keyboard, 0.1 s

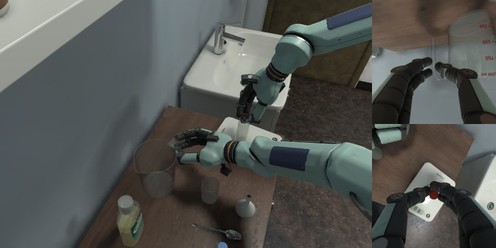R 193 628 679, -30 94 13, -3 -15 99, 6, tips 0 -18 176, 15 0 175, -15 20 178. L -11 665 577, -74 44 50, -56 0 -83, 4, tips 0 13 177, 15 -13 178, -15 -14 178. Camera 774, 1 71 71, 100 -1 0

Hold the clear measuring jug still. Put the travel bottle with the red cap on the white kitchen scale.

R> x6 L> x4
